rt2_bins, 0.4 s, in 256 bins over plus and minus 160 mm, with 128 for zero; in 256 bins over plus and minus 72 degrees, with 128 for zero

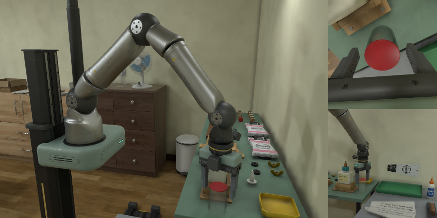R 575 -155 72, 0 0 -100, 91 -42 0, 77. Camera 577 -810 466, -24 94 -23, 97 25 0

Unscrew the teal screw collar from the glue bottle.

0 128 128 188 128 128 128 75
